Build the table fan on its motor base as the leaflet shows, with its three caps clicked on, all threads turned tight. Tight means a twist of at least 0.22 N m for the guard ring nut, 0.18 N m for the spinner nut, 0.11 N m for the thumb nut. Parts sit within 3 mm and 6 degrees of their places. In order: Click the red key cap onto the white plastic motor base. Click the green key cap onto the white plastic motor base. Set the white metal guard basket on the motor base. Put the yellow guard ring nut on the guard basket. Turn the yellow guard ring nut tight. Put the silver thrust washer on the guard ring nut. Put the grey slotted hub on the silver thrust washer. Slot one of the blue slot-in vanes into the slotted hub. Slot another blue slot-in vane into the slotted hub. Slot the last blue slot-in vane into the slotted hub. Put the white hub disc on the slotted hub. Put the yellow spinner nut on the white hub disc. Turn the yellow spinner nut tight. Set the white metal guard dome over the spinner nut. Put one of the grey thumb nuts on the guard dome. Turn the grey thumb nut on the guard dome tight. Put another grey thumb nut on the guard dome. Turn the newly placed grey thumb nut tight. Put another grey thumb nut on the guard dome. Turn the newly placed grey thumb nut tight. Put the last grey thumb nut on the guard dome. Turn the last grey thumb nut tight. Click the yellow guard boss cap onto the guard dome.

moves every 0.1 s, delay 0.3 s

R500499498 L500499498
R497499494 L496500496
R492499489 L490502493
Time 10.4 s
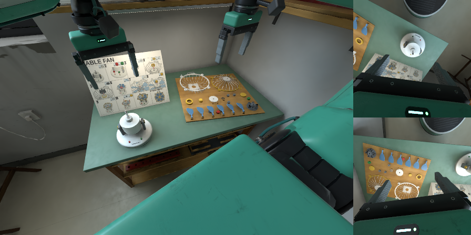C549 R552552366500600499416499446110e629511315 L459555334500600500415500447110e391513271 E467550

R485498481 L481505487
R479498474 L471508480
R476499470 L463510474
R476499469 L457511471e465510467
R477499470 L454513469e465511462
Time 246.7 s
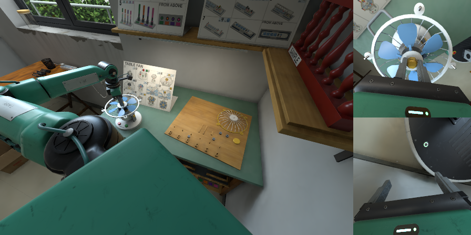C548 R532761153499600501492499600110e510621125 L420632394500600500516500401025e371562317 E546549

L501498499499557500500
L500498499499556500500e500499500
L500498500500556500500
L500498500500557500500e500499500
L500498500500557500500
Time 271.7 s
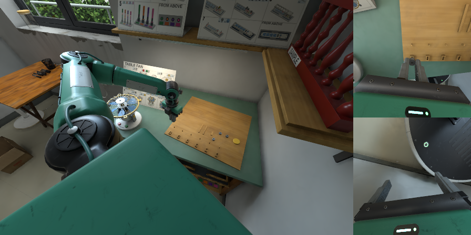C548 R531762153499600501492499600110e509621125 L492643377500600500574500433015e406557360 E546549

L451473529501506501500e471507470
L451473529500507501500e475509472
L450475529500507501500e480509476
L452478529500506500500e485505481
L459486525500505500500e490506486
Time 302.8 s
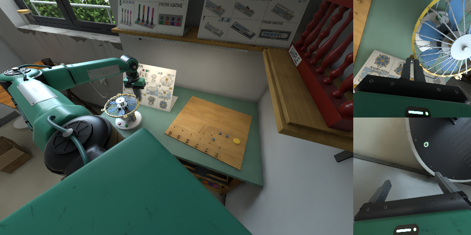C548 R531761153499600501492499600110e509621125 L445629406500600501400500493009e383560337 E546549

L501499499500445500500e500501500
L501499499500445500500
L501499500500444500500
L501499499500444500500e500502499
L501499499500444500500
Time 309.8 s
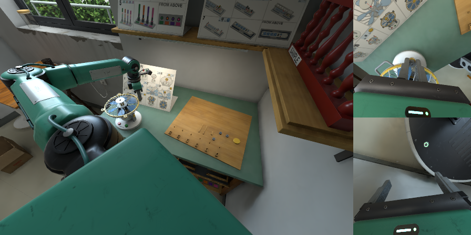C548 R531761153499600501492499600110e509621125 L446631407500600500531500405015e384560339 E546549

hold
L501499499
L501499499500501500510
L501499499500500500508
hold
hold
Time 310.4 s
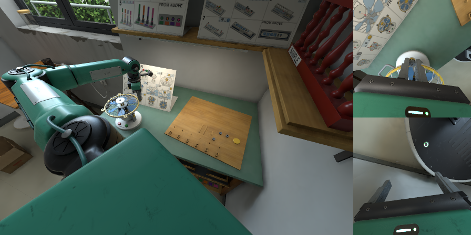C548 R531761153499600501492499600110e509621125 L446631406500600500521500402015e384560339 E546549

L500497499
L500491499
L503484498500499500500
L513480494500495500500
L525481489500489500500
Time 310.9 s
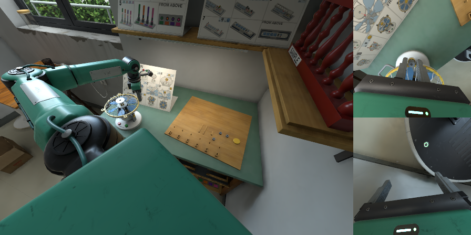C548 R531761153499600501492499600110e509621124 L446630406500600500521500402023e383560338 E546549

L539494483500483500500
L549509479500478500500
L553516477500477500500
L554517476500476500500
L554517475500476500500
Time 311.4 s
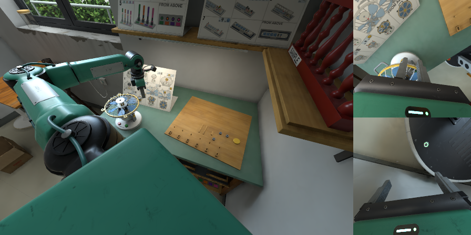C548 R531761153499600501492499600110e510621125 L458624401500600500540500408023e388559344 E546549

L553516476500476500500
L554516476500476500500e537497531
Re501499500 L554516476500476499500e541495530
L554516475500476499500
L553515476500476500500
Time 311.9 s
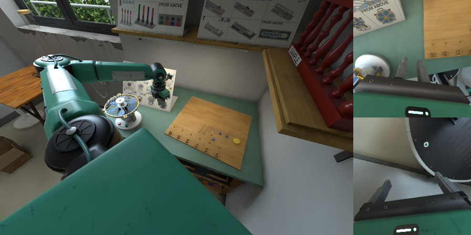C548 R531761153499600501492499600110e509621125 L487634388500600500575500434023e404557359 E546549

L553516475500476500500
L553516476500476500503e554504522
L553516475500476500500e557503519
L553515475501476499500
L553516475501476499500
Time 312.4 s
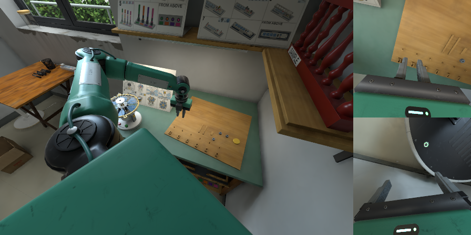C548 R531761153499600501492499600110e509621124 L516643375500600500596500473023e431557373 E546549

L553516476500476500500
L552516476500476500500e558512503
L549515477500477499500e554512499
L541515480500481499500
L529515485500486500500
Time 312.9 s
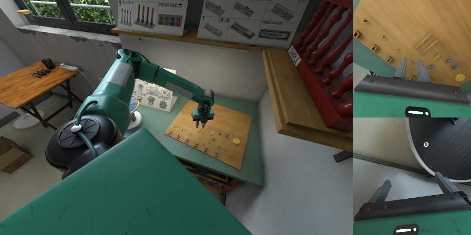C548 R531761153499600501492499600110e509621124 L544652362499600500598501518026e463563378 E546549

L516515492501492500500
L507514497
L502508499500500499500
hold
L499499499
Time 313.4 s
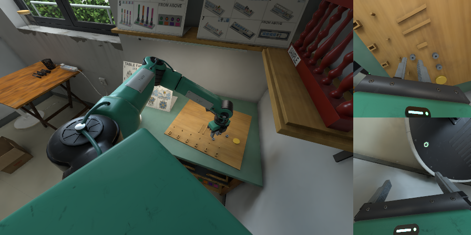C548 R531761153498600501492499600110e509621124 L561661354499600500590501543026e479569377 E546549

hold
hold
hold
L498499500
hold
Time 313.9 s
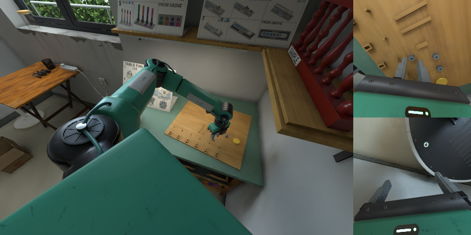C548 R531761153498600501492499600110e509621124 L561663354500600500590500543026e479570376 E546549

hold
L499499499
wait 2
L500505498500494500500
L500512498500490500500
L500514498500493500500
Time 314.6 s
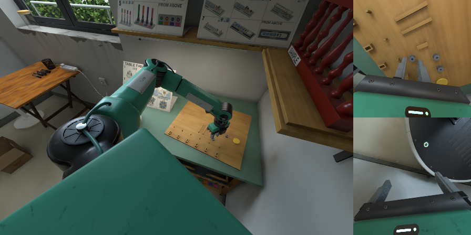C548 R531761153499600501492499600110e509621124 L561663354500600500590500543026e478570377 E546549

L500511499
L499506499
hold
L500499499
L500499499500499500474
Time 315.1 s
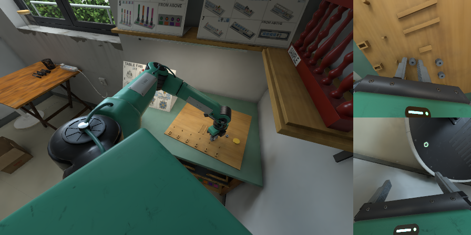C548 R531761153498600501492499600110e509621124 L561669354500600500586500552026e479574376 E546549

hold
hold
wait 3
L500491499
L498482500
L488472502501497500500e485482505
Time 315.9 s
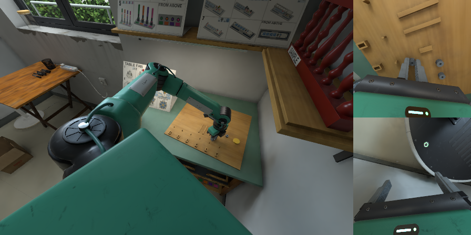C548 R531761153499600501492499600110e509621124 L561669353500600500585500552015e480574376 E546549

L475468503500493500500e473480506
L460471506500489500500e455482506
L447477509500485500500e443485503
L440481510500483500500
L440481509500483501500
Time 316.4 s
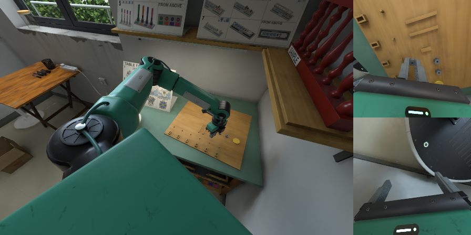C548 R531761153498600501492499600110e509621124 L554657355500600500581500558015e467565378 E546549

L440481509500483501500
L441481509500483501500
L441481509500483500500
L441481509500484500500
L441481509499484501500
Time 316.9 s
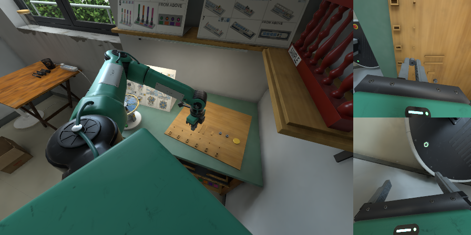C548 R531761153499600501492499600110e509621124 L522646360500600501559499580015e432560374 E546549

L441480509499483501500
L442480509500483501500
L441481509500483501500
L442481509500483501500e451502448
L441481509500484501500e456506447
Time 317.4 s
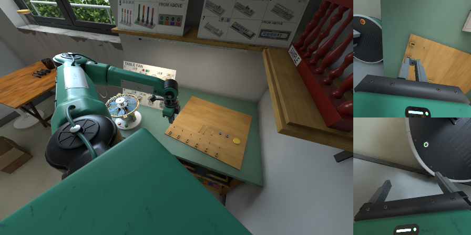C548 R531761153499600501492499600110e509621124 L491636366501600500531500595015e398557354 E546549

L442481509500483500500
L442482509500482501500
L442482509500483501500
L442483510500484501500e479506454
L441485510500484501500e483507457
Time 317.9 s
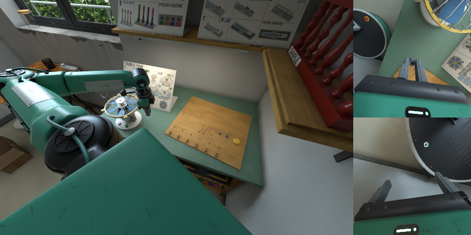C548 R531761153499600501492499600110e510621125 L459626372501600500500500600015e375560326 E546549

L440488510500483501500e487503462
L440492510500483501500e490500467
L440495510500483500500e493502471
L442498510500483500500e495500477
L444502510500483501500e496501481
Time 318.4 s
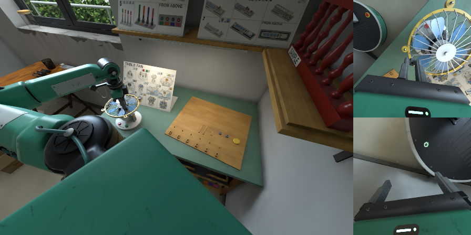C548 R532761153499600501492499600110e510621124 L426618377500600500469500595015e367561304 E546549

L454508508501486501500
L468513506501490501500
L484515503500495501500
L495514502
L500509501
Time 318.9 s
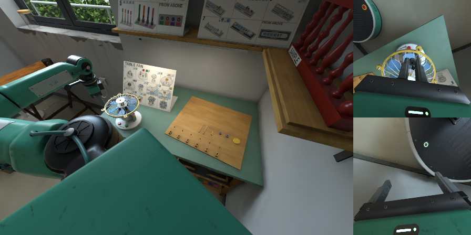C548 R532761153499600501492499600110e510621125 L397620382501600500443500582015e365562295 E546549

hold
hold
hold
hold
L502499500
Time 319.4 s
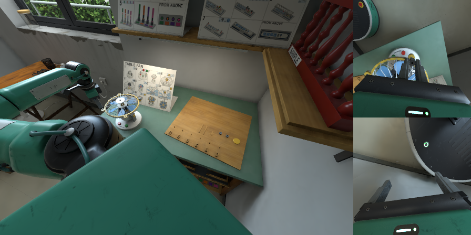C548 R532761153499600501492499600110e510621125 L394626383500600500441500580015e365562295 E546549

L503499500
L504499501
hold
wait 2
L501500499
L501502499
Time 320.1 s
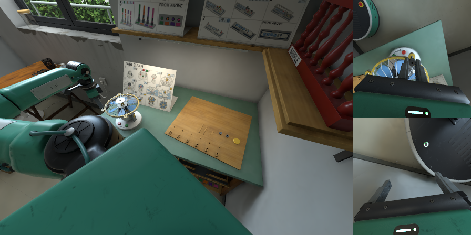C548 R532761153499600501492499600110e510621125 L395626383500600500441500580015e365562295 E546549

L501503499e500503499
L501504499e500506498
L501504500e500504499
L501505500
L501505500
L501504500
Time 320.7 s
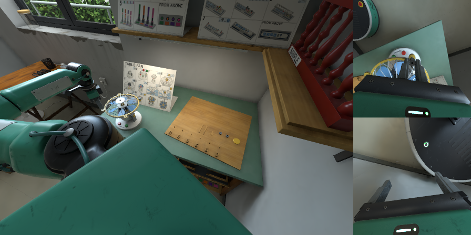C548 R532761153499600501492499600110e510621125 L395628383500600500441500580015e365564295 E546549

L501503500
hold
L501499500
hold
hold
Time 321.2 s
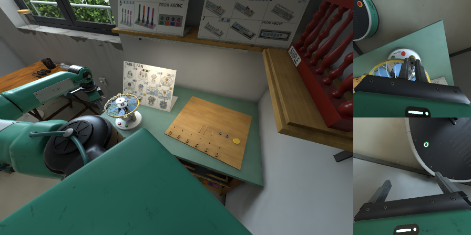C548 R531761153499600501492499600110e510621125 L395630383500600500441500580015e365564295 E546549

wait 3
L501499500500500500510
L501499500500500500507
hold
hold
L502498500
L502495499
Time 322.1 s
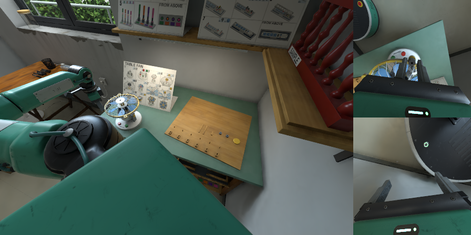C548 R532761153499600501492499600110e510621125 L395630383500600500441500580022e365564295 E546549

L501492499
L501493500
L502496501500500501487
hold
hold
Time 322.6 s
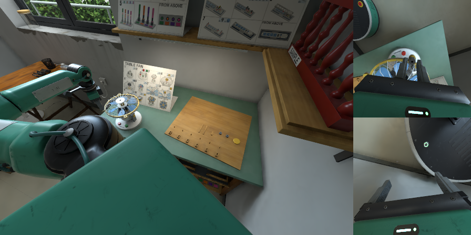C548 R532761153499600501492499600110e510621125 L395628383500600500441500580022e365563295 E546549

hold
hold
hold
L501500499
L501504499
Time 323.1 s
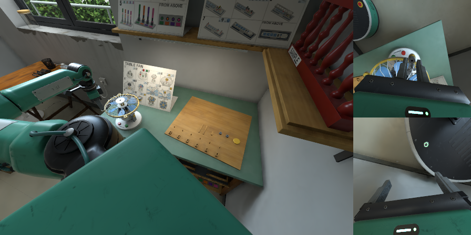C548 R532761153499600501492499600110e510621125 L395627383500600500441500580009e365563295 E546549

L501507500500505500500
L501505500500526500500e500501500
L501504501500546500500e500498501
L501504501500555500500e500497501
L501503501500557500500e500497501
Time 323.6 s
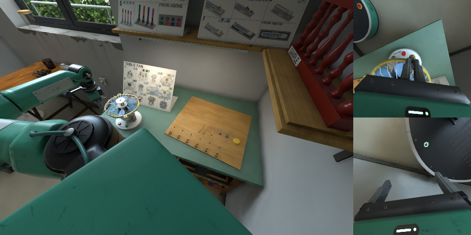C548 R531761153499600501492499600110e510621125 L395629383500600500454500589009e365563296 E546549

L501503501500558500500
L502503501500558500500e500496501
L502503501500558500500e500498501
L502503501500558500500e500498501
L502503501500557500500e500500500
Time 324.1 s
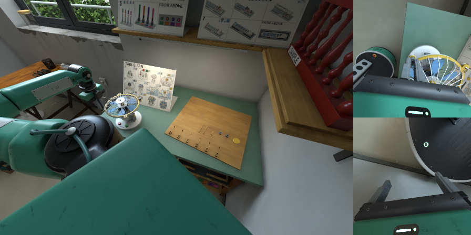C548 R531761154499600501492499600110e510621125 L395629383500600500554500584009e365560296 E546549

L502503500500557500500
L502503500500558500500e500496501
L502503500500558500500e500500500
L502503500500558499500
L502503500500557499500e500499500
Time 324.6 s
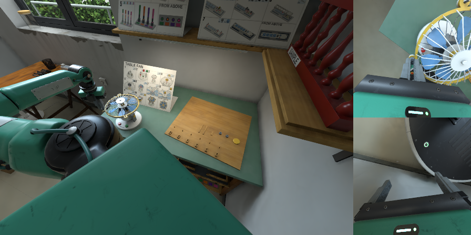C548 R531761153499600501492499600110e510621125 L395629383500600500600500493009e365559296 E546549

L502503500500558500500
L502503500500558500500e500498501
L502503500500557500500e500499500
L502503500500557500500e500500500
L502503500500558500500e500498501
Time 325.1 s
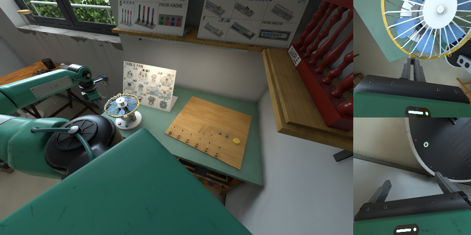C548 R531761154499600501492499600110e510621125 L395629383500600500542500409009e365557297 E546549

L502503500500558500500e501499503
L502503500499558500500e500500501
L502503500499557500500
L501503500500558500500e500499501
L501503500500558499500
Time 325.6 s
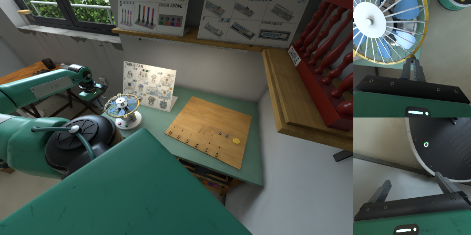C548 R531761153499600501492499600110e510621125 L395629383500600500441500419009e365557297 E546549

L501503500500558500500e500500501
L501503500500552500500
L501503500500531500500
L501503500499511500500
hold
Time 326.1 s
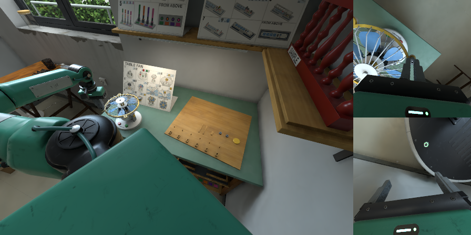C548 R531761153499600501492499600110e510621125 L395629383500600500401500510009e365555297 E546549

L501503500500500500500
hold
hold
L501500500
L501497500500495500500e500503500
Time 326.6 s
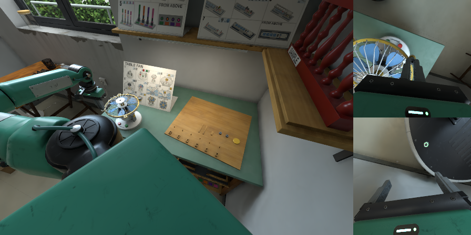C548 R531761153499600501492499600110e510621125 L395629383500600500402500520009e365555297 E546549

L501497500500475500500e500504499
L502498500500454500500
L502498499500445500500e500502501
L502498500500445500500
L501499500500444500500e499503500
L501500500499444500500
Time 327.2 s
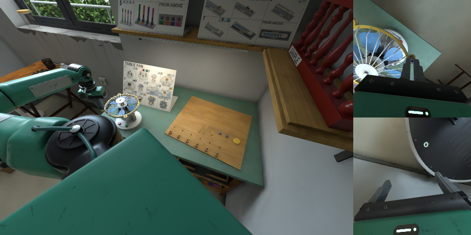C548 R532761153499600501492499600110e510621125 L395628383500600500403500474009e365555296 E546549

L501500500500444500500e501505500
L501499500500444500500
L501499499500445500500e500503498
L501499500500444500500
L502499500500444500500e500503499
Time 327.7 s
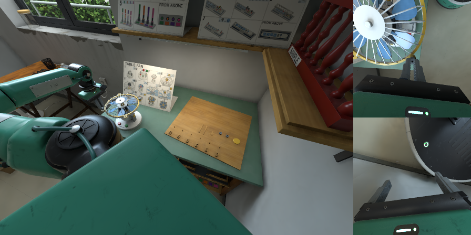C548 R532761153499600501492499600110e510621124 L395628383500600500474500403009e365556296 E546549

L502499500500445501500e500504500
L501499500500445501500
L501499500500444500500e500503499
L501499500500444500500
L501500500500444500500e500505499
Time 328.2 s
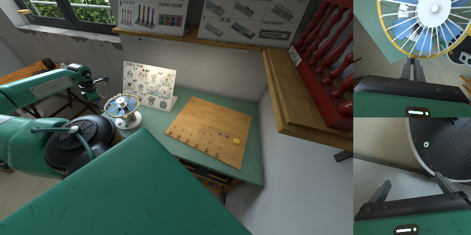C548 R532761153499600501492499600110e510621125 L395628383500600500570500429009e365557296 E546549

L501499500500445500500
L501499500500445500500e500504499
L501499499499444500500
L502499500499444500500e500503500
L502499500500445501500e500503500
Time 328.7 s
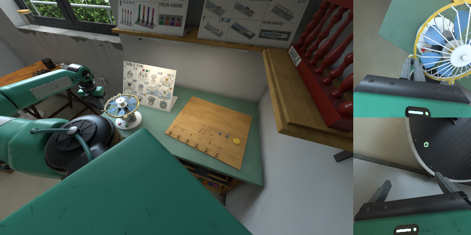C548 R532761153499600501492499600110e510621125 L395628383501600500597499525009e365559295 E546549

L501500500500444501500e500505499
L501499500500444500500
L501499500500445500500e500503500
L501500500499444500500
L501499500499444500500e500504500
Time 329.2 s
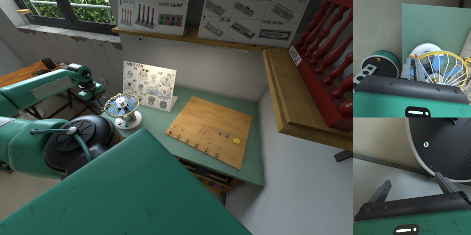C548 R532761153499600501492499600110e510621125 L395628383500600500527499596009e365560295 E546549

L501499500500445501500e500504499
L502500499500450501500e500504499
L502503499500469500500
L501505500500495500500
L501503500500524500500e500500500
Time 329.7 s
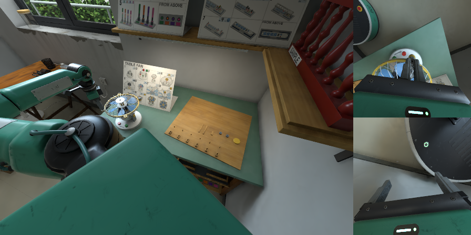C548 R532761153499600501492499600110e510621125 L395628383500600500431499573009e365562295 E546549

L501503501500546500500
L501503501499555500500e500499501
L501503501500557500500
L501503501500557500500e500497501
L501503501500557500500
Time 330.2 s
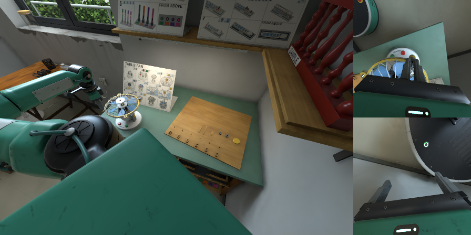C548 R531761154499600501492499600110e510621125 L395629383500600500453500588009e365562296 E546549

L501503501500558500500e500497501
L502503501500557500500e500500500
L502503501500557500500
L502503501500557500500e500497501
L502503501500557500500
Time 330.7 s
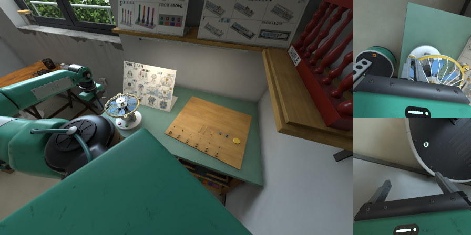C548 R531761154499600501492499600110e510621125 L395629383500600500553500585009e365560296 E546549

L502503501500557499500e500500500
L502503500500558499500
L502503500500557500500e500499500
L502503500500557500500
L502503500500557499500e500500500
